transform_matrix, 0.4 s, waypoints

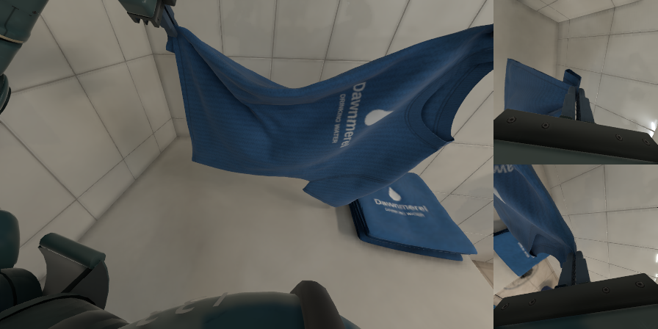R 550 -241 1332, 76 -7 -65, 65 7 75, 3. L 527 335 1322, 73 23 -65, 67 -2 74, 4. Base. Head 18 40. Camera 110 26 1341, 73 24 -64, 31 -95 0
right matrix: 0.006 0.654 0.757 0.550 0.995 0.068 -0.067 -0.241 -0.095 0.754 -0.650 1.332; gripper: 0.003
left matrix: -0.157 0.668 0.727 0.527 0.973 -0.023 0.231 0.335 0.170 0.744 -0.646 1.322; gripper: 0.004
base: 0.000 0.000 0.000
head: 0.313 0.699

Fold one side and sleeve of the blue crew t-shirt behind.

right matrix: 0.029 0.638 0.769 0.552 0.997 0.036 -0.068 -0.248 -0.071 0.769 -0.635 1.339; gripper: 0.002
left matrix: -0.191 0.643 0.741 0.527 0.971 0.013 0.239 0.340 0.144 0.766 -0.627 1.331; gripper: 0.001
head: 0.311 0.700
